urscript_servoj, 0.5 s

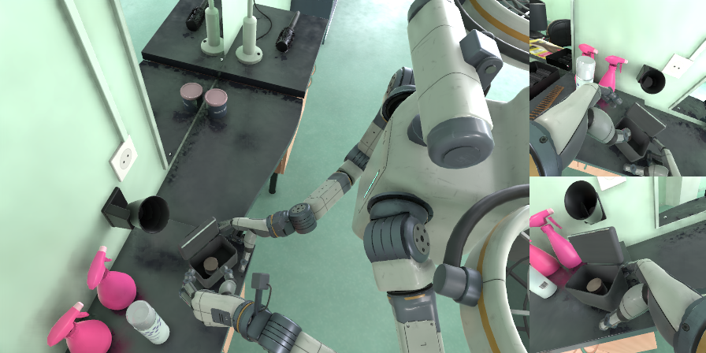R joints 4 3 -63 96 -44 -51 124, 377 154 60, 36 73 -58, 90 -43 2, 96, tips 15 -12 123, 23 107 124, 6 102 125, -10 41 61, -21 39 55. L joints -51 51 37 133 65 -29 59, 373 262 205, 40 -70 -59, -87 -49 0, 52, tips 15 -13 124, 24 -80 126, 6 -81 126, -10 -41 66, -21 -39 59. Torso joints 590. Camera 228 479 973, 11 -54 -84, -96 -28 5
servoj([0.0751, 0.0610, -1.0914, 1.6762, -0.7636, -0.8911, 2.1604]) # right
rq_move(0) # right
set_thumb([0.015, -0.012, 0.123]) # right
set_index([0.023, 0.107, 0.124]) # right
set_middle([0.006, 0.102, 0.125]) # right
set_ring([-0.010, 0.041, 0.061]) # right
set_little([-0.021, 0.039, 0.055]) # right
servoj([-0.8944, 0.8843, 0.6446, 2.3141, 1.1345, -0.5149, 1.0343]) # left
rq_move(116) # left
set_thumb([0.015, -0.013, 0.124]) # left
set_index([0.024, -0.080, 0.126]) # left
set_middle([0.006, -0.081, 0.126]) # left
set_ring([-0.010, -0.041, 0.066]) # left
set_little([-0.021, -0.039, 0.059]) # left
set_torso([0.590])

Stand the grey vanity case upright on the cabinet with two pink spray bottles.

servoj([0.1441, 0.1485, -1.1868, 1.7484, -0.7229, -0.9753, 2.2354]) # right
set_thumb([0.015, -0.011, 0.124]) # right
set_index([0.023, 0.104, 0.125]) # right
set_middle([0.006, 0.105, 0.125]) # right
set_ring([-0.010, 0.041, 0.065]) # right
set_little([-0.022, 0.039, 0.058]) # right
servoj([-0.8951, 0.8834, 0.6457, 2.3157, 1.1338, -0.5158, 1.0349]) # left
rq_move(115) # left
set_index([0.024, -0.081, 0.125]) # left
set_little([-0.021, -0.039, 0.060]) # left
